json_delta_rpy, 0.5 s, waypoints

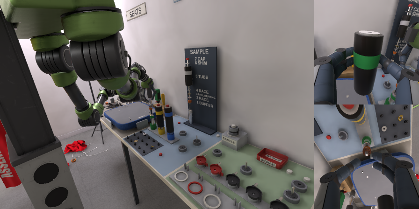R 600 250 249, 0 0 -100, -94 34 0, 24, tips 0 -21 146, 12 20 147, -12 20 147. L 605 401 319, 93 -38 0, -38 -93 0, 41, tips 0 29 145, 12 -29 146, -12 -29 146. Base. Camera -128 -654 624, 62 71 -34, 72 -69 -12

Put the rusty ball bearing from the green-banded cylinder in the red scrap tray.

{"right": {"position": {"x": -1.2, "y": -0.3, "z": -31.9}, "grip": 0.11, "thumb": {"thumb_x": 0.0, "thumb_y": 6.6, "thumb_z": -1.9}, "index": {"index_x": 0.0, "index_y": -5.7, "index_z": -1.6}, "middle": {"middle_x": 0.0, "middle_y": -4.5, "middle_z": -1.6}}, "left": {"position": {"x": 0.1, "y": -0.1, "z": 0.7}, "grip": 0.21, "thumb": {"thumb_x": 0.0, "thumb_y": -36.8, "thumb_z": -15.4}, "index": {"index_x": 0.0, "index_y": 34.0, "index_z": -13.6}, "middle": {"middle_x": 0.0, "middle_y": 34.2, "middle_z": -14.5}}, "base": {"forward": 0.2, "left": -0.1, "turn_left": 0.0}}
